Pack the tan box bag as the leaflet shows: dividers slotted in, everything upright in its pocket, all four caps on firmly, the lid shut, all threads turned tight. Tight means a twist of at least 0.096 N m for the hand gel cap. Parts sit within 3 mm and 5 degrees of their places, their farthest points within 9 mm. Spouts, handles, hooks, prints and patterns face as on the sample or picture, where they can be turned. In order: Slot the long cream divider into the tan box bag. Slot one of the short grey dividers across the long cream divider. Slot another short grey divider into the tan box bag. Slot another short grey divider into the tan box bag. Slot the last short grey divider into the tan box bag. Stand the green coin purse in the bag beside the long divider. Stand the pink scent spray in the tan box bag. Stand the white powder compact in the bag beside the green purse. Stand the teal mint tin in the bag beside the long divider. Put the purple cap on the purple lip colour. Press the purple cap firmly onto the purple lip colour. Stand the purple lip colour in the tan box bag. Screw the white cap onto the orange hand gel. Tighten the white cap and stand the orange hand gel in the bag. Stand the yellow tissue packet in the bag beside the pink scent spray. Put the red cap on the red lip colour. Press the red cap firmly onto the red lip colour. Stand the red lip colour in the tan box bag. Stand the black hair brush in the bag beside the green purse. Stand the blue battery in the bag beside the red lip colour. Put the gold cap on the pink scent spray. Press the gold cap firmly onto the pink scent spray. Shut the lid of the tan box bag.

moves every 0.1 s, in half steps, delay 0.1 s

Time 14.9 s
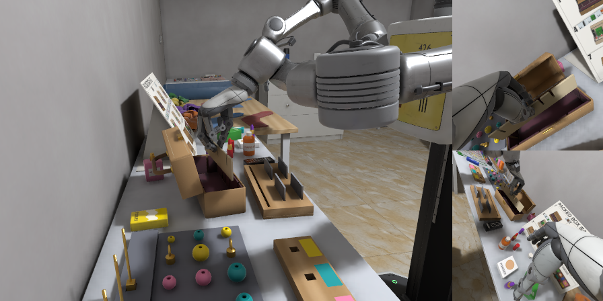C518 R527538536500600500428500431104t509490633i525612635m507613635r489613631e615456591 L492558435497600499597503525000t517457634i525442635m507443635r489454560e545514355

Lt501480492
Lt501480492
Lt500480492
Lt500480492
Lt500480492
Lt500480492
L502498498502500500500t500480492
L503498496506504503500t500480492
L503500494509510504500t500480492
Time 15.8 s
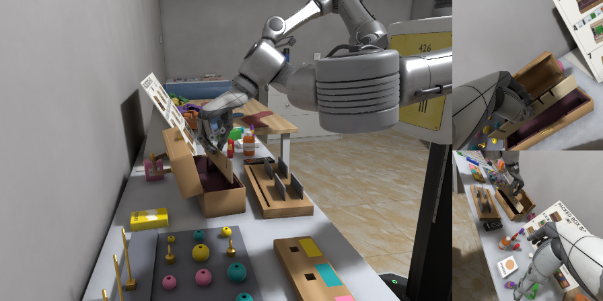C518 R526538536500600500428500431104t509490633i525612635m507613635r489613631e615456591 L492559435496600501597504524000t517457634i525442635m507443635r489454560e545516355

L503504494508508503500t500480492
L503506496t500480492
L502508500t500480492
L502506500t500480492
L502506498t500480492
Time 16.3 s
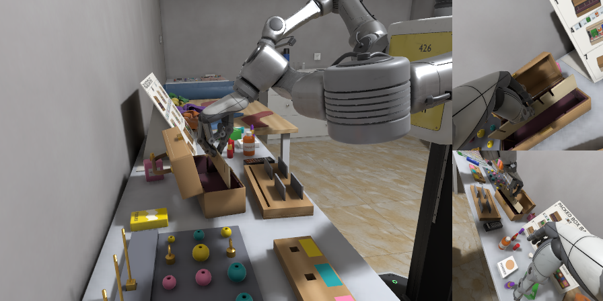C518 R526538536500600500428500431104t509490633i525612635m507613635r489613631e615456591 L492561435495600504598504521000t517457634i525442635m507443635r489454560e547518352

L503504494t500480492
L503504492t499480492
L503502492498500500500t499480492
L503502494t499480492
L503504496498500500500t499481492
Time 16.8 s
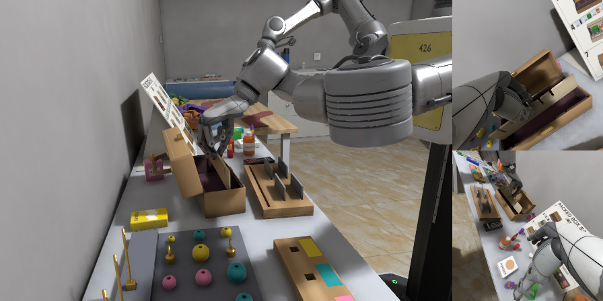C518 R527538536500600500428500431104t509490633i525612635m507613635r489613631e615456591 L492562434495600503598504521000t517457634i525442635m507443635r489454560e547519352

L502506498496500499500t499481492
L502506498t499481492
L502506498t499481492
L502508498498500500500t499481492
L503508496t499481492
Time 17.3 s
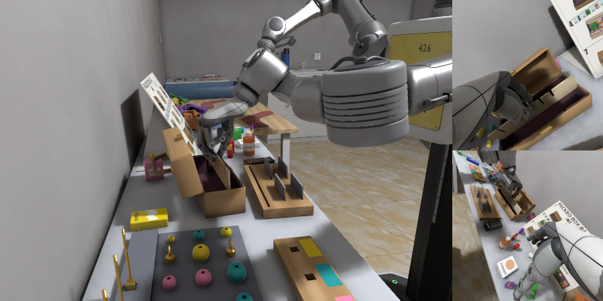C518 R527538536500600500428500431104t509490633i525612635m507613635r489613631e615456591 L492564434495600501598504521000t517457633i525442635m507443635r489454560e546519353

Lt499481492
L503500496t499481492i499509496
Lt499481492
Lt498481492
Lt498481492i498509497
Lt498481492
L503508496t498481492
